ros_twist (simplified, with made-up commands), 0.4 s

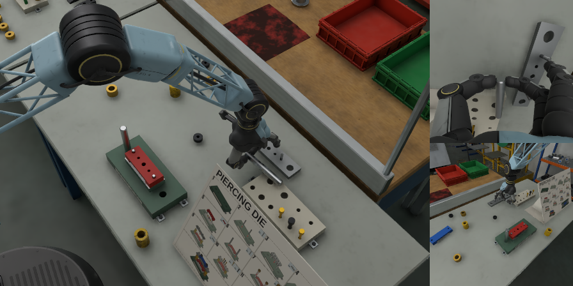R 853 -95 894, 8 3 -100, 94 34 9, 14, tips 0 -21 157, 30 95 176, 0 16 159, -30 94 176. Base. Camera 389 -820 2118, 26 54 -80, 90 -43 0

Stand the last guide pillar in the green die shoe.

twist: {linear: {x: 0.014, y: -0.039, z: 0.094}, angular: {x: 0.00, y: 0.00, z: 0.00}}
gripper: {position: 0.000}
thumb: {thumb_x: 0.000, thumb_y: 0.000, thumb_z: 0.000}
index: {index_x: 0.000, index_y: 0.000, index_z: 0.000}
middle: {middle_x: 0.000, middle_y: 0.000, middle_z: 0.000}
ring: {ring_x: 0.000, ring_y: 0.000, ring_z: 0.000}
cmd_vel: {linear: {x: 0.000, y: 0.000}, angular: {z: 0.000}}
